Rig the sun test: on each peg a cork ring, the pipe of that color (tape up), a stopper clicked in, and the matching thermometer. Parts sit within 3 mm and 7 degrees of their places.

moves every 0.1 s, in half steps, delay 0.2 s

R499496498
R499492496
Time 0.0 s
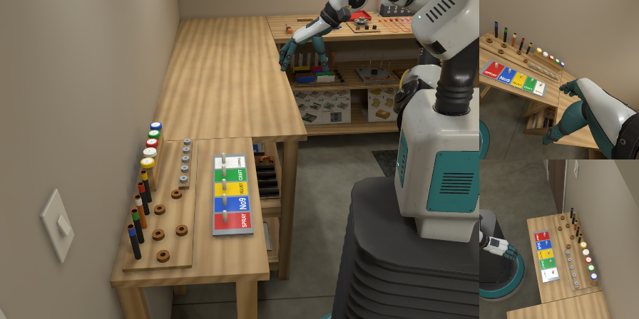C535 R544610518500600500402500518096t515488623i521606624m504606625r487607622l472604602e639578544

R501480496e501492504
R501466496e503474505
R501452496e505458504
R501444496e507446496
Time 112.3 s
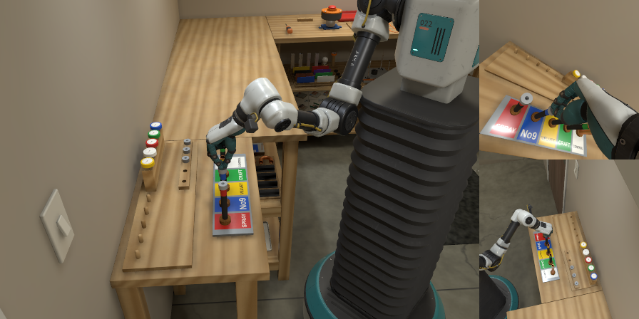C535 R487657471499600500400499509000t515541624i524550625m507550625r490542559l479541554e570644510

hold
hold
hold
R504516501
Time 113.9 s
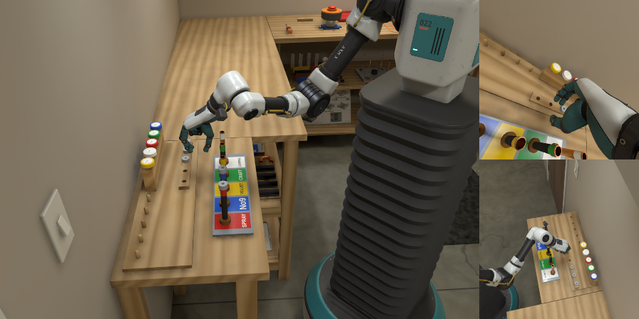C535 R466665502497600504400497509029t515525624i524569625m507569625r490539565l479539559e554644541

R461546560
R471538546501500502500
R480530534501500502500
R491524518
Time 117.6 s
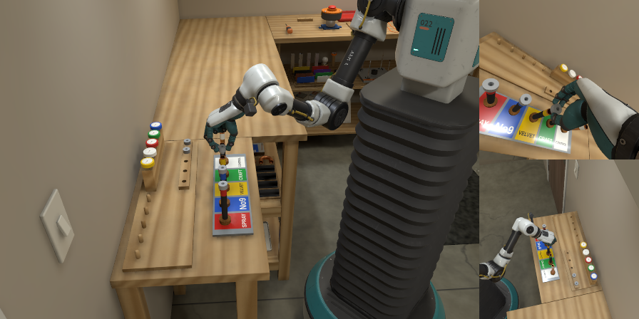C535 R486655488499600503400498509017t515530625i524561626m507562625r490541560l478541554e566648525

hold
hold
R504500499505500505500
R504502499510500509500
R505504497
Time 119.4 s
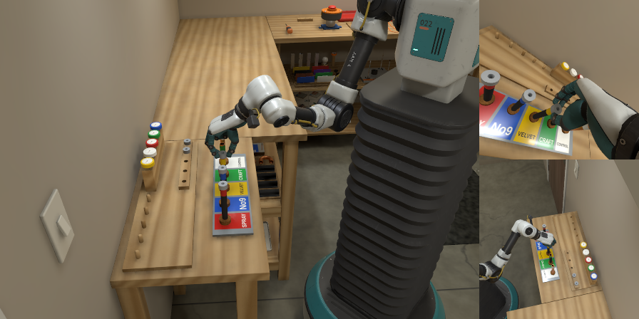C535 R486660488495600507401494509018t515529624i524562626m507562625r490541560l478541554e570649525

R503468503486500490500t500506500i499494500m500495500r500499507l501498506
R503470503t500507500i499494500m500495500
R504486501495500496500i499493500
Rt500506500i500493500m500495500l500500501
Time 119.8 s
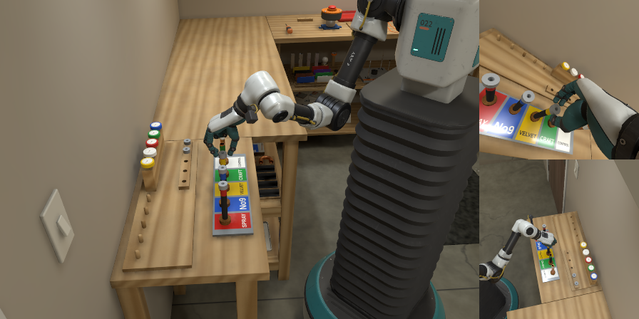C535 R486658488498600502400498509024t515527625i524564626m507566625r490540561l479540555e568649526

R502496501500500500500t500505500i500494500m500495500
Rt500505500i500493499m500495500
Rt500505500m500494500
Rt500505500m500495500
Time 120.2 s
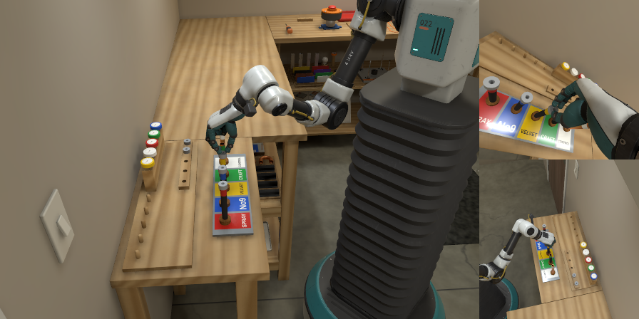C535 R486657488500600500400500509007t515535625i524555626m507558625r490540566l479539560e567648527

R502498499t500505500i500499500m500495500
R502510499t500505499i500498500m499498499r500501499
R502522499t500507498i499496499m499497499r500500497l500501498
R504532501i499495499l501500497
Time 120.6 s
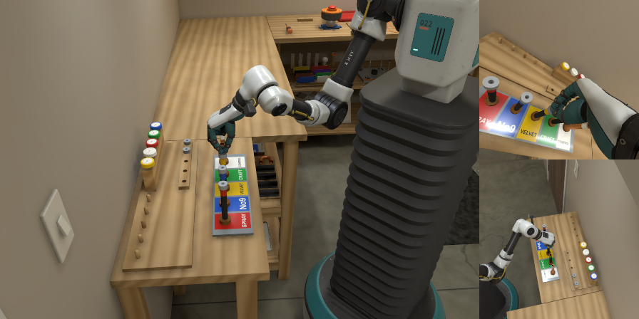C535 R486657489500600500400500509000t515540625i524551625m507552626r490540566l479539559e567648527

R504540501m500498499r500500497l501500497
R504542501t501508497r500500497l501500498
Rr500500497l500500498
hold
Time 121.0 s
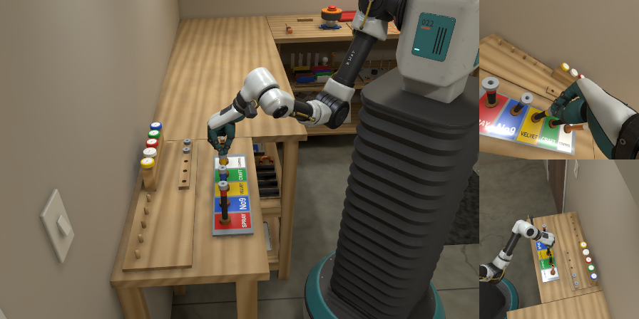C535 R486658488497600499400497509000t514539625i523548625m506550624r490540563l479539557e567649528

Rr500501498l500501498
R506536500
R506512500
R503486505r500501499
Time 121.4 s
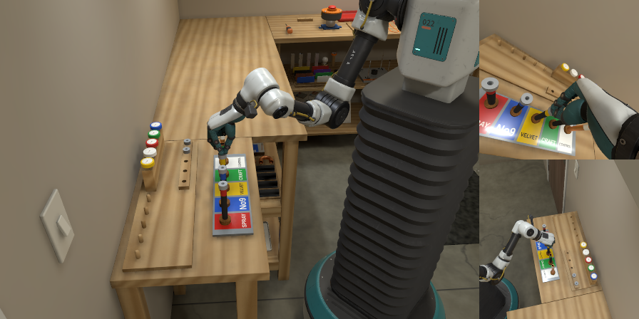C535 R485658488497600499400497509000t514538625i523547625m506550624r490540561l479539555e567649528

R482476528t501503499i500504501m500505501r500500501l500500501
R460474555504500501500t500491500i501510501m500513501r500500502l501499503
R451494573503500503500t500484500i501518501m500518501r500498504l501498503
R449514579503500503500i500514499r500500505l501498503
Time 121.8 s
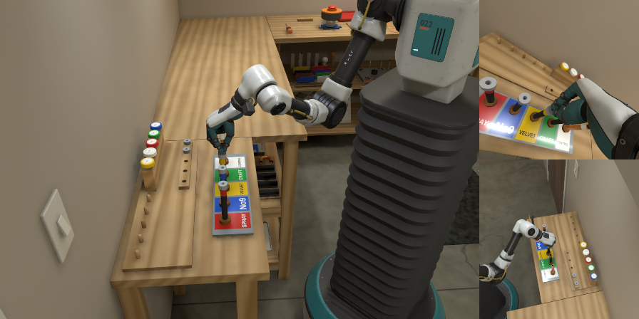C535 R484656491500600500400500509000t515541624i524549625m506551624r490541560l478540554e564648530

R448528577503500503500t500490500i500512499r500500504l500499502
R446534574503500503500m500503500r500500502
R447538572503500503500i500504500r500500501l500500501
R447542572503500503500l500501501
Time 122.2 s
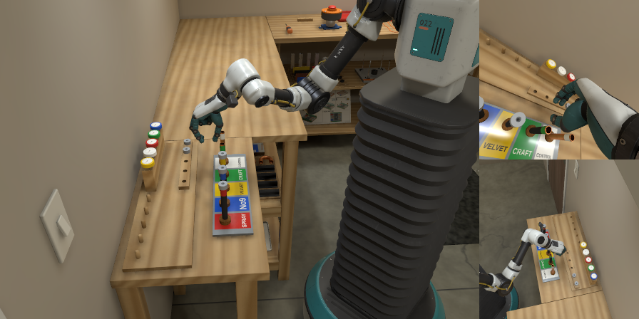C535 R473658506499600503400498509026t515526624i524565625m506568625r490540565l479538558e555644549

R450546569503500503500
R452550568503500503500l500501501
R458550561503500503500
R463546552
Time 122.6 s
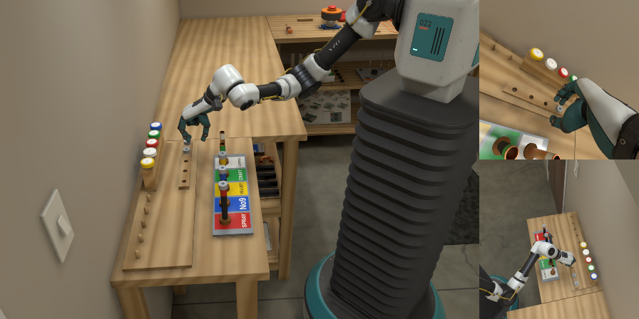C535 R462668521497600505400497508030t515524624i524569625m506569625r490540566l479539559e551639564

R472540540501500502500
R479532530
R492522514501500502500
R499514504
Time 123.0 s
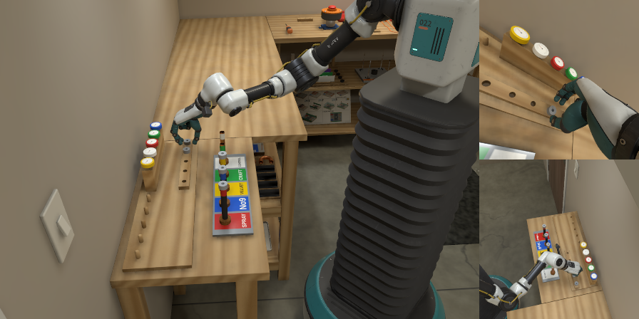C535 R453678533496600506400496508030t515524624i524569625m506569625r490540566l479539559e550636568

R502508499
hold
hold
hold
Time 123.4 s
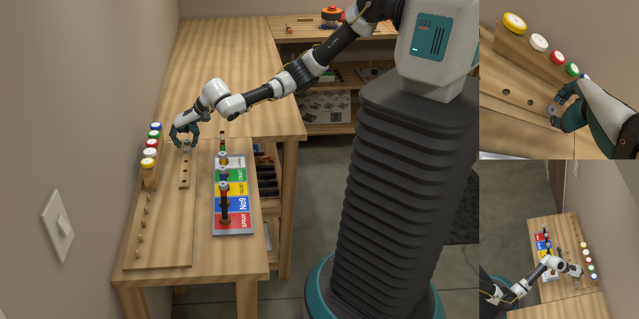C535 R452682535495600507400495508030t515524624i524569625m506569625r490540566l479539559e551637568

hold
hold
R501496498
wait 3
R502512499
R502526499t500505500i500496500m500495500
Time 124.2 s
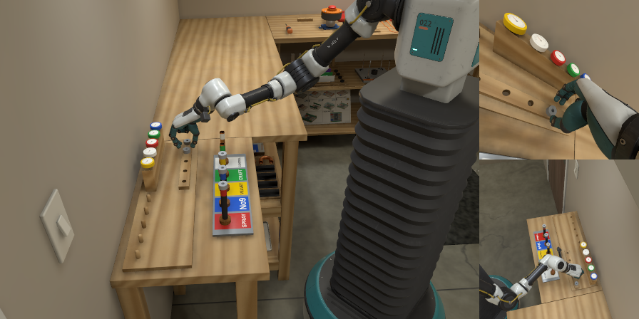C535 R452682535495600507400495508030t515524624i524569625m506569625r490540566l479539559e550637567

R502526499
R502512501t500505500i500496500m500495500
Rt500505500i500496500m500495500
R502498501t500504500i500496500m500495500
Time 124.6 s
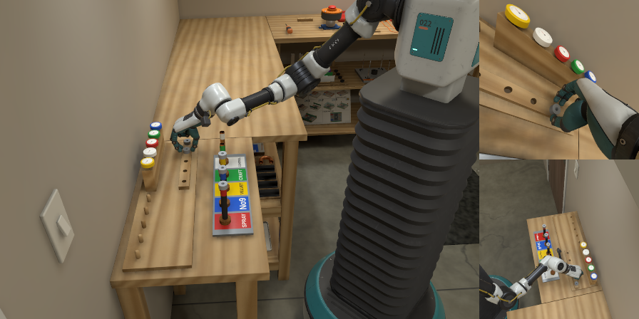C535 R452686535495600507400495508024t515527624i524566625m506566625r490540566l479539559e551638566

Rt500504500i500496500m500495500
Rt500502499i499500500m500499499
R502492499t501507498i499499499m500498498r500500499l500500499
R502460499r500500497l501500497
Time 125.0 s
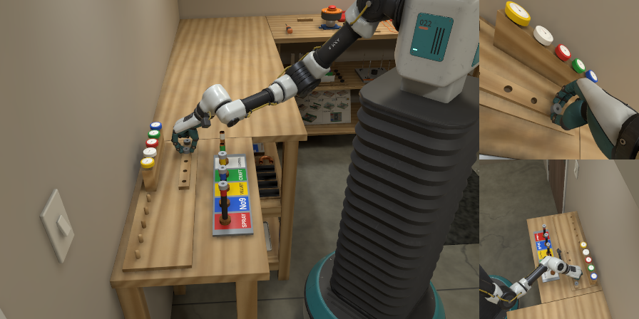C535 R452687535495600507400495508018t515530625i524563625m506562626r490540566l479539559e551638565

R505422495i500497499m500497499
R522402481500500500500r500500497
R546404463499500498500t500506499r500500497l500500498
R564418447497500497500
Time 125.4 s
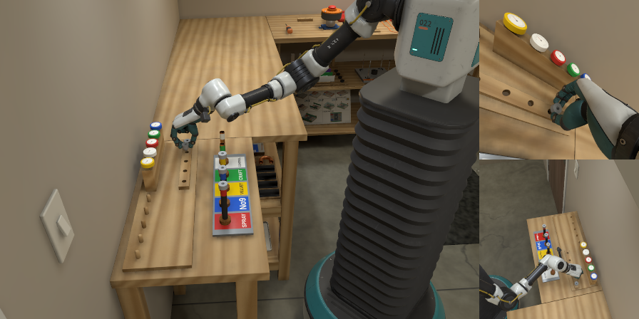C535 R452680535495600507401494508017t515531624i523564625m506562625r490540563l479539557e550636568

R576428436497500497500
R581442431497500497500r500501498l500501498
R582450429497500497500
R577462432497500497500
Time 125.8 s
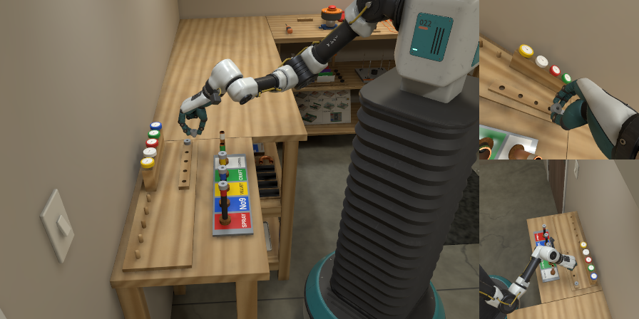C535 R463663525496600505400496508017t515531625i524563625m506562625r490540561l479539555e551635570

R572470435497500497500
R560484448
R546494461499500498500
R527506478
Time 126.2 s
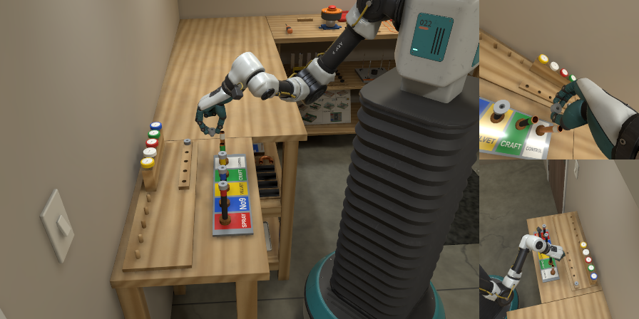C535 R479655512497600503400497509017t515531625i524563625m506562625r491541559l479540554e557644557

R511510491
R502508499
hold
hold
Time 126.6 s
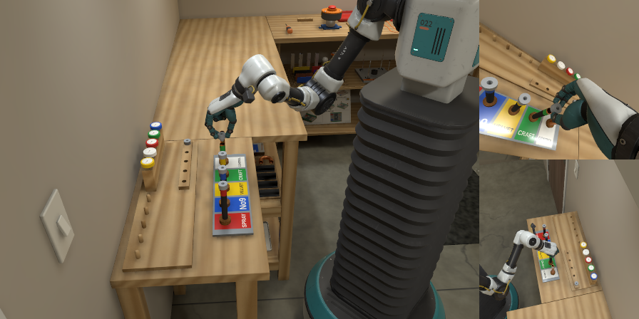C535 R485656506498600502400498509017t515531625i524563625m506562625r491541559l479540554e562648550

hold
R503500497506500502500
R504502495509500505500
R504506493507500504500
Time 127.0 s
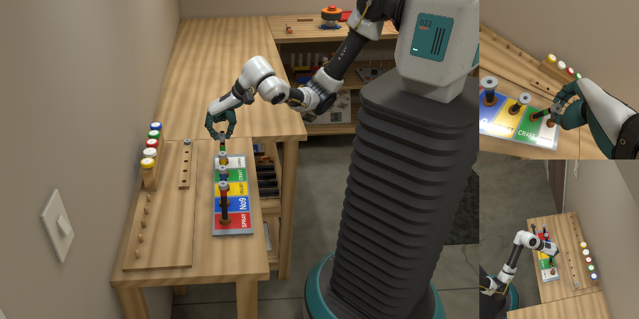C535 R485656506498600502400498509017t515531625i524563625m506562625r491541559l479540554e562648550

R501506496
R500508500
R502508501
R502506499
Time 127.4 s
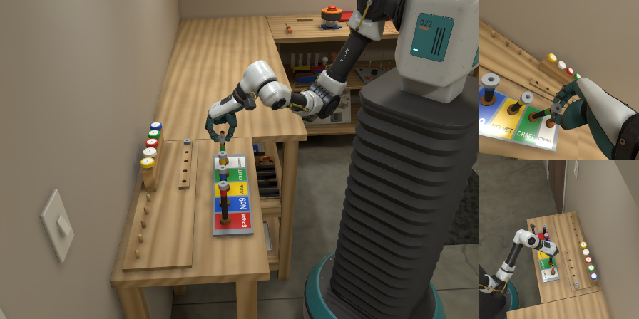C535 R485658506496600507400496509017t515531625i524563625m506562625r491541559l479540554e564649546

R502504499
R502502499
hold
hold
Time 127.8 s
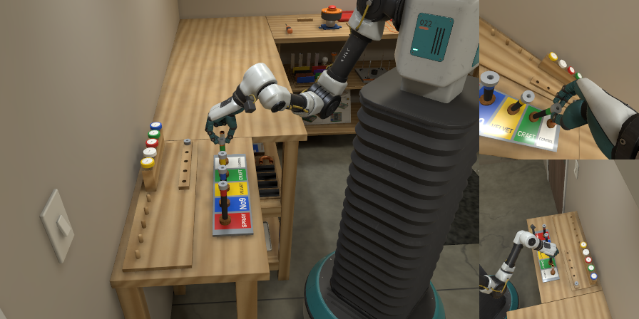C535 R485660506496600507400496509017t515531625i524563625m506562625r491541559l479540554e565649547

hold
R502500499t500503500i500499500m500498500
R502502499t501500500i500499500m500499500
R502502499t500498500i500502500m500502500
R502498501t500496500i500504500m500504500
R502484501493500496500
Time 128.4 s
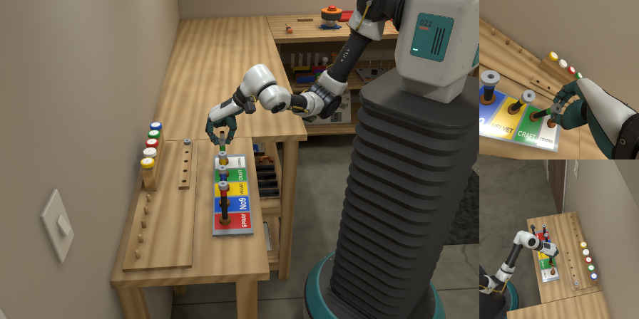C535 R485660506496600507400496509018t515530625i524564625m506562626r491541559l479540554e566649547

R499470502488500492500i500502500m500503500r500500501l500500501
R499472502489500495500i500499500r500500503l500499502
Ri500499500r500500504l501498503
Rl501498503
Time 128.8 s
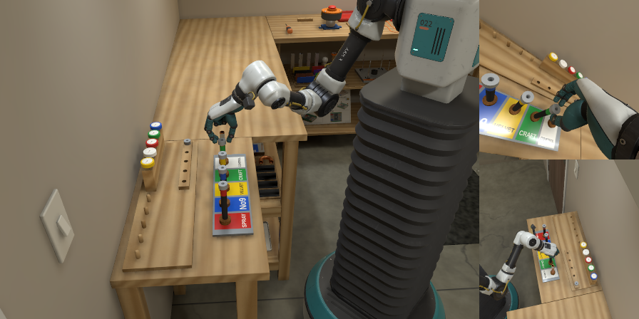C535 R485658506499600502400499509025t515527625i524567625m506566626r491541559l479540554e563648550

Rt500507499i500495500m500494499r499500504l500500504
hold
Ri500495500m500495500
Rt500504500i500495500m500496500r500500501
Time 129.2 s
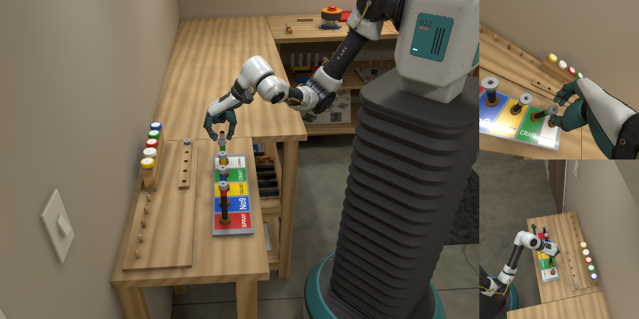C535 R485657506500600500400500509024t515527625i524566625m506566625r490541564l479538557e562647551

Rt500503500i500495500m500496500
Rt500503500i500495500m500495500
Rt500504500i500495500m500495500
Rt500504500i500495500m500495500
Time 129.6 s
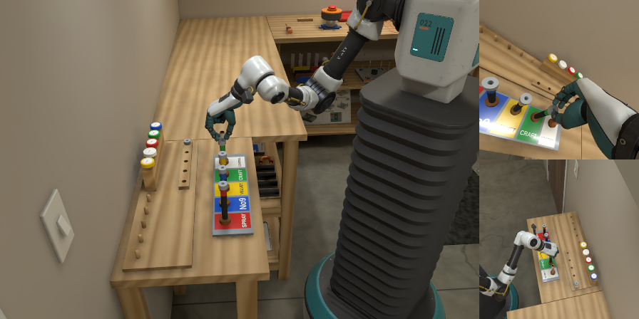C535 R485657506500600500400500509010t515534624i524559625m506559625r490541566l478539559e562647551

Rt500504500i500494500m500495500
Rt500504500m500496500
R502498499t500504500
R502510499t500501499i499498499
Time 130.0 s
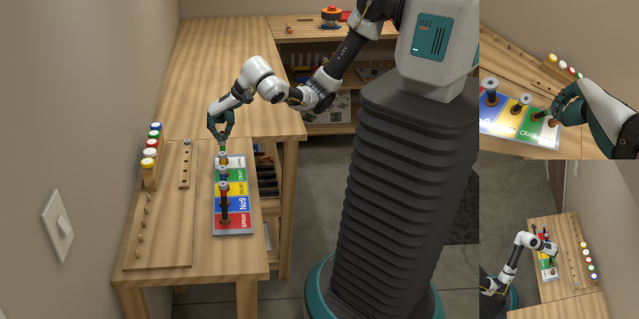C535 R485657506500600500400500509000t515539624i524553626m506553625r490541566l478539559e562647551

R502522499t500506498i499497499m500497499r500500498l501500499
R504532501m500496499r500500497l501500497
R504542501i499497499
R502542501r500500497
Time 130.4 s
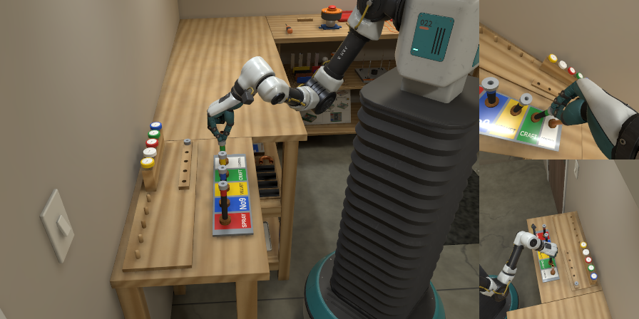C535 R484657506499600500400499509000t515540624i524550625m506550625r490541566l479539559e562647551

Rr500500497l500500498
hold
hold
R504514501r500501498l500501498
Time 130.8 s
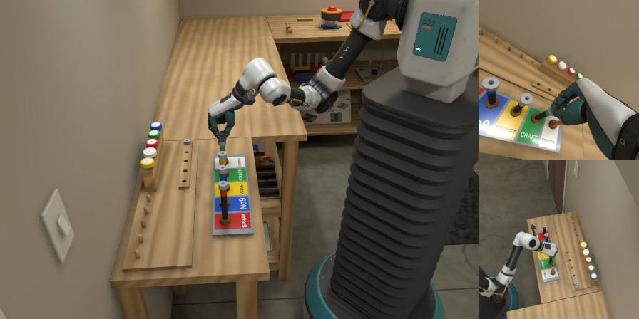C535 R485657506497600499400497509000t515542624i524550625m507549624r490540562l479539556e562647552

R500488506m500499500
R474480532t500499499i500503500m500504500r500501500l501500500
R452480561504500501500t500490500i501513501m500513500r500499503l501499504
R440500581505500504500t500484500i501516501m500517500r500497504l500499504
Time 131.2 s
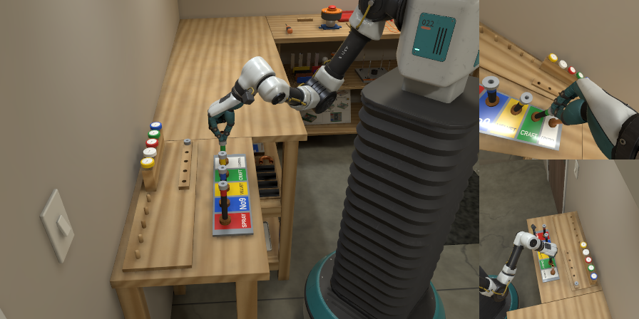C535 R484657506500600500400500509000t515541624i524550625m507549625r490541560l478540554e561647552

R438522582505500504500t500485501i500516500m500516501r500498504
R438538580503500503500r500500502l500500502
R436546580503500503500
R437552576503500505500i500502500r500501501l500500502
